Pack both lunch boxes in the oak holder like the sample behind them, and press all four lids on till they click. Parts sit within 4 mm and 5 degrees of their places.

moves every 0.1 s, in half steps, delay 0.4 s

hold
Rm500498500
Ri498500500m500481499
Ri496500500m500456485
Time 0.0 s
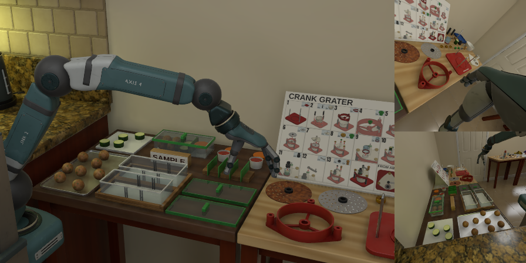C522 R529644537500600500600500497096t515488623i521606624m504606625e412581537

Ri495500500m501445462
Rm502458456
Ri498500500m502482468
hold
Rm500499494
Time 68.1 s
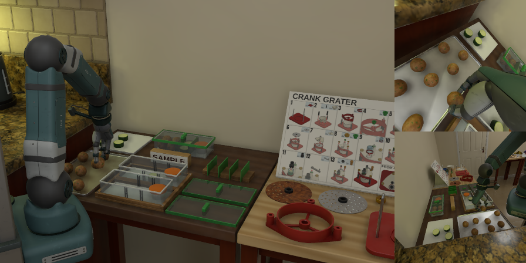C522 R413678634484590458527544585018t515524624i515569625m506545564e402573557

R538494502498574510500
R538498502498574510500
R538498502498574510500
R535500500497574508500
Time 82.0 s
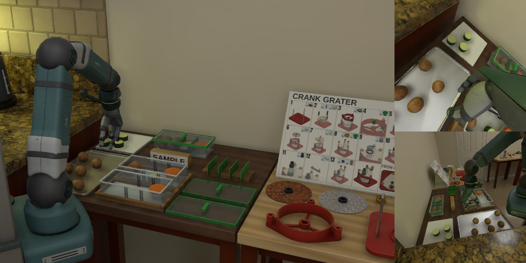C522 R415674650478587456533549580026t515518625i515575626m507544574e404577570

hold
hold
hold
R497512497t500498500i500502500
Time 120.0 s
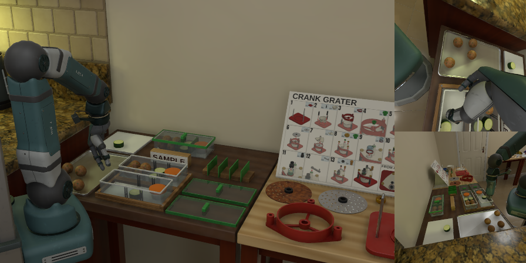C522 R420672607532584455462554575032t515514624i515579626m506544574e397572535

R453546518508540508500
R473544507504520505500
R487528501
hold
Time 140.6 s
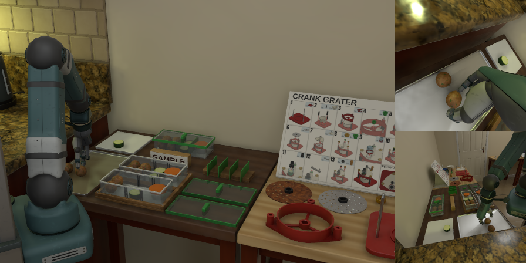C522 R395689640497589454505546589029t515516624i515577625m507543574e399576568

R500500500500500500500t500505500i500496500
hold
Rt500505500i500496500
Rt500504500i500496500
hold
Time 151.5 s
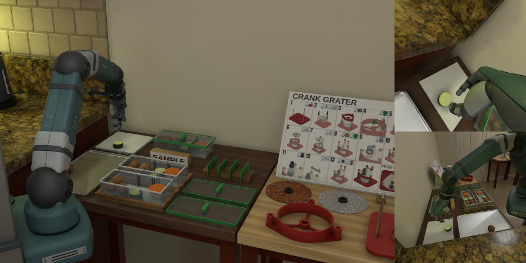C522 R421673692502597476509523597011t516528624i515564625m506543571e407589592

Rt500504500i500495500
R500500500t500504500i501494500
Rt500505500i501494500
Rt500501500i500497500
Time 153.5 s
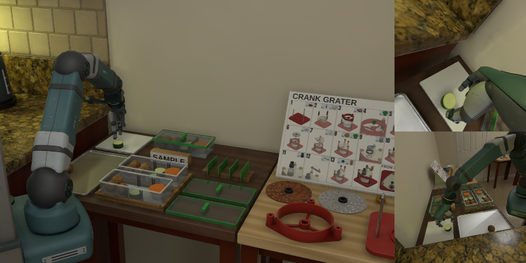C522 R419683696497599484516516597032t515514624i515579626m506544574e407592596

hold
hold
Rt500504500i500497500
Rt500507500i500495500
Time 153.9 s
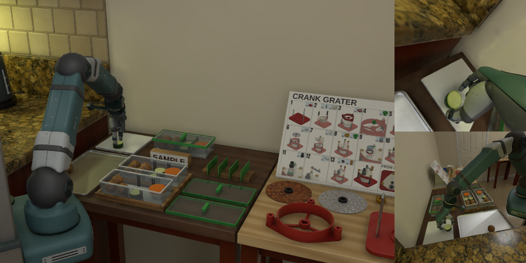C522 R419691696497599484515516597032t515514624i515579626m506544574e408594598

Ri500495500
Rt500505500i500495500
Rt500504500i500494500
Rt500501500i500497500
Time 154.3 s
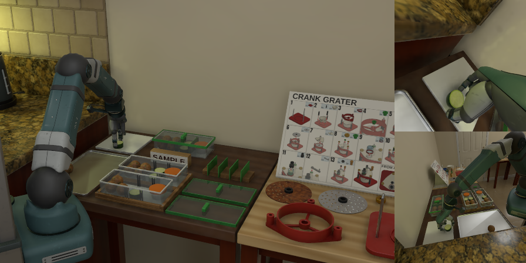C522 R419691696497599484515516597028t515517624i515577626m506544574e408594598

Rt500503499i500496499m500500499
Rt500506499i501494499m500500497
hold
R500486500t501507499i501493499m500500497
R500468500m500500497
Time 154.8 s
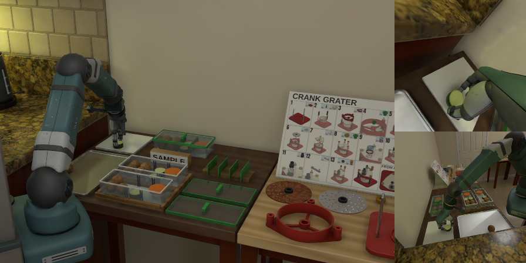C522 R419691696497599484515516597022t515521625i515573626m506543574e408594598

R501440497m500500497
R503418492499498498500t500507499m500500497
R511418469495488493500
R519438438488476488500m500500497
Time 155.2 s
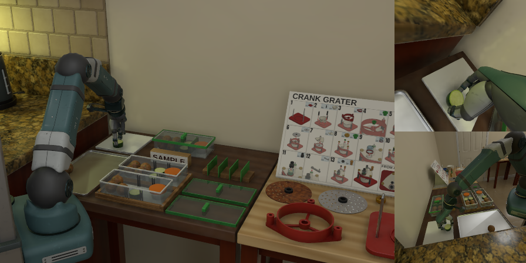C522 R419688696497599484515516597021t515522624i516572626m506544570e407593597

R526462413482466484500
R529484403480462483500
R532496400478460483500t501507499m500501499
R533502399479458485500
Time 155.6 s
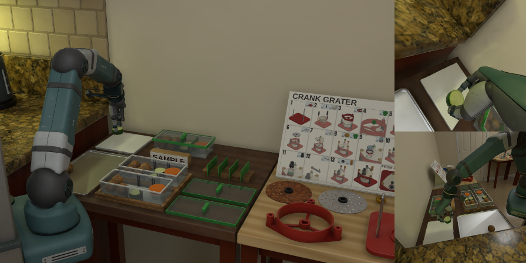C522 R421674692502598482510518598021t515522624i516572626m506544567e407588592

R533502397479458487500
R532502395477458488500
R535502396478456490500
R535504396479456491500
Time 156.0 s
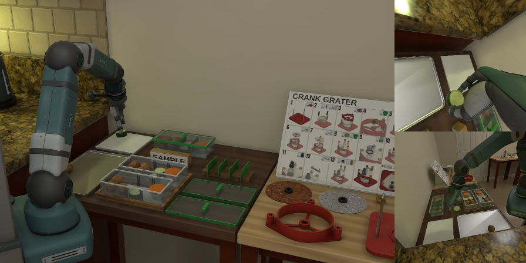C522 R428671669522593471483533593021t515522624i516572626m506544565e407580577

R535504396480456493500
R536502394479456496500
R536502394480456498500
R536502394480456500500
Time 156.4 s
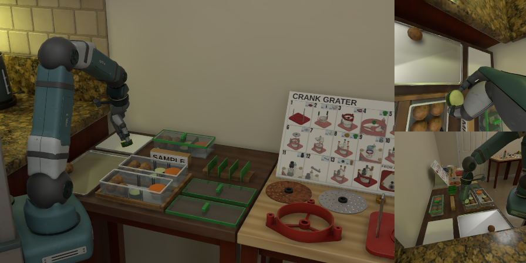C522 R434671650537587468462546580021t515522624i516572626m506545565e406576569

R535504396481456501500
R533508399482458503500
R529514418486466504500
R520520444491476504500
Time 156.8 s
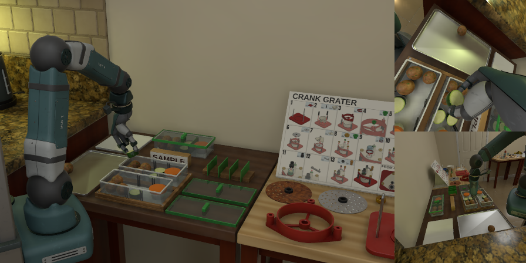C522 R443671625551581471439558554021t515522624i516572626m506545565e404573554

R511518469494488502500
R503510488496496502500
hold
hold
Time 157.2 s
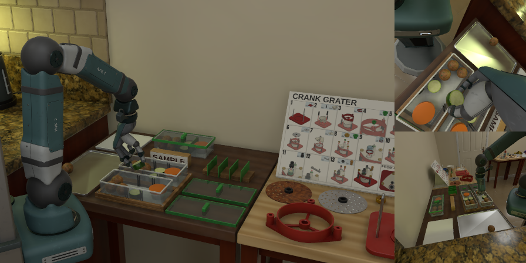C522 R448673609556580478427560532021t515522624i516572626m506545565e402572547

R500518500
R498538501
R498550501
R499550503
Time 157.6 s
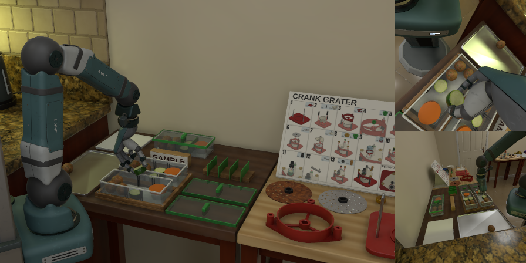C522 R449675607556580478426560530021t515522624i516572626m506545565e402572548

R499544503
R500534504
R501518502
hold
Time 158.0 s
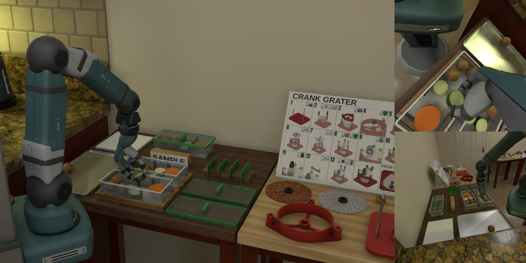C522 R449684607556580477426560530021t515522624i516572626m506545565e405573553

Rt502507499i500493499
hold
Rt501505499i500495499
Rt500502500i501498500
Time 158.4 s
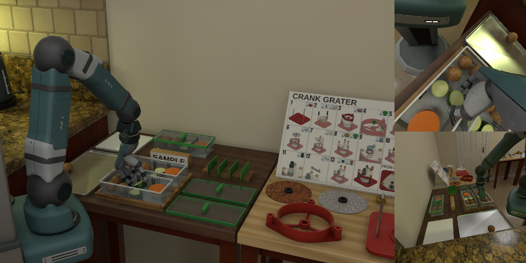C522 R449689608556580477426560530021t515522624i516572626m506545565e407573556

Rt499499500i501501500
Rt499497500i501503500
Rt499495500i500505500
Rt500493500i500507500m500499504
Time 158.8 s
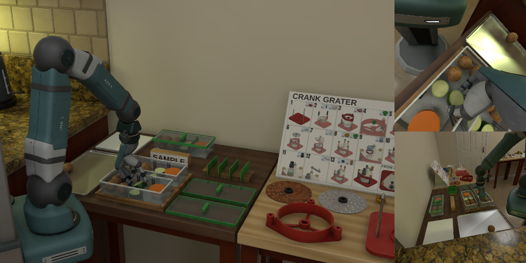C522 R449688608556580477426560530021t516522624i515572626m506545565e407573556

Rt500495500i500504500m500500506
Ri499504500m500500506
Ri499504500m500500505
Rm500499504
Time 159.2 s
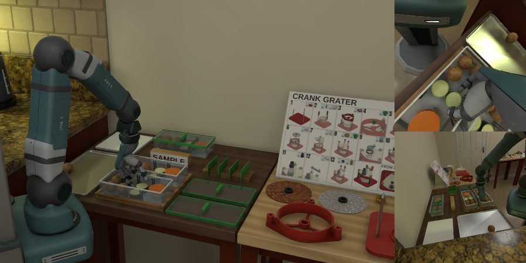C522 R449688608556580478426560530028t515517625i516576626m506544566e407573556

Ri499505500
Rm500500501
R498498501i499506500
R493482503
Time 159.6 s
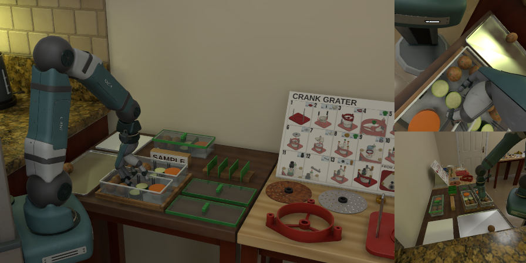C522 R449688608556580478426560530031t515515625i515577625m506544572e407573556

R487462505500502500500
R484438509500512500500i500499500
R481428512498526501500i501497500
R473446522496546502500
R462472529494564502500
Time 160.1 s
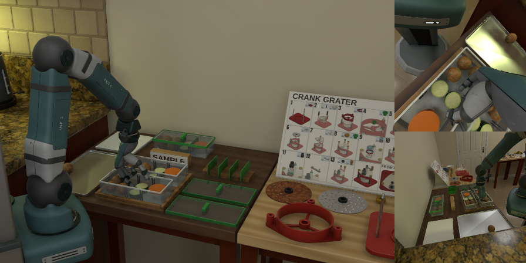C522 R448687608556580477426560530033t515514625i515582625m506543574e406573555

R459488532494572500500i500499500
R459494532494574500500
R459498530493574499500
R460500530493574499500
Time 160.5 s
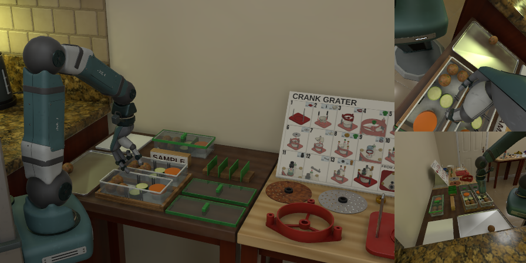C522 R442674611548580463435560546032t515514625i515580625m506544574e403572551

R461500527494574496500
R461500527494574496500
R461500527493574494500
R459502526493574494500
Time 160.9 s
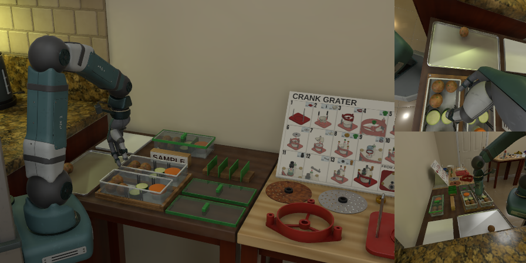C522 R433672617526577442462563568032t515514625i515579625m506544574e404573556

R461502525492574492500
R460500523492572492500
R460500523492572490500
R459500522492572490500
